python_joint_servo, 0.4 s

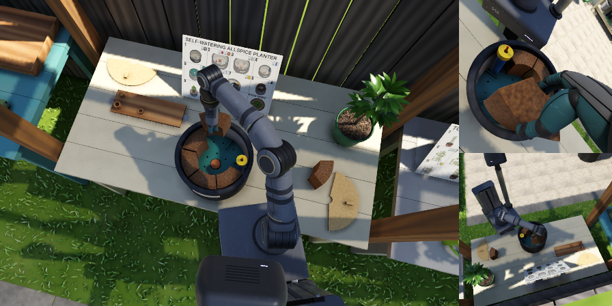R joints 7 41 44 64 -13 99 -133, 475 153 330, 27 -7 -96, -93 25 -28, 52, tips 11 8 104, 21 73 105, 5 73 105. Torso joints 577. Base. Camera 36 161 1395, 28 -4 -96, -14 -99 0
arm.servo_j([0.125, 0.719, 0.775, 1.116, -0.220, 1.724, -2.315])
arm.gripper.move(0.052)
arm.move_thumb(0.011, 0.008, 0.104)
arm.move_index(0.021, 0.073, 0.105)
arm.move_middle(0.005, 0.073, 0.105)
torso.move(0.577)
base.move(0.000, 0.000, 0.000)

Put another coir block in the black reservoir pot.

arm.servo_j([0.157, 0.715, 0.765, 1.216, -0.210, 1.627, -2.298])
arm.gripper.move(0.037)
arm.move_thumb(0.014, 0.041, 0.097)
arm.move_index(0.019, 0.055, 0.104)
arm.move_middle(0.004, 0.054, 0.101)
